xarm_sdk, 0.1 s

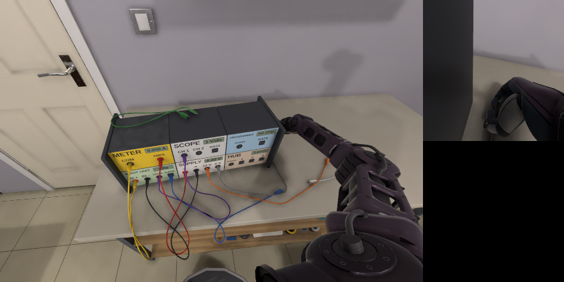R 565 -457 813, 24 44 -86, 88 -48 0, 4, tips 14 25 91, 15 47 92, 6 37 62, -8 34 55, -18 32 50. Base. Head -22 47. Camera 125 -33 1363, 63 -25 -73, -37 -93 0
arm.set_servo_cartesian([564.6, -457.2, 813.4, -179.8, -30.2, 61.3])
arm.set_gripper_position(40)
arm.move_thumb(14.0, 25.5, 90.5)
arm.move_index(15.5, 46.8, 91.6)
arm.move_middle(5.6, 37.0, 62.1)
arm.move_ring(-8.5, 33.7, 55.0)
arm.move_little(-18.1, 32.5, 50.0)
base.move(0.0, 0.0, 0.0)
head.move(-21.7, 46.8)

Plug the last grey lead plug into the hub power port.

arm.set_servo_cartesian([564.1, -455.8, 799.2, -179.7, -29.9, 62.4])
arm.move_thumb(14.1, 24.7, 90.0)
arm.move_index(15.6, 43.2, 91.6)
arm.move_middle(5.5, 37.0, 62.2)
arm.move_ring(-8.6, 33.0, 54.5)
arm.move_little(-17.8, 32.5, 50.0)
base.move(0.1, 0.0, 0.0)
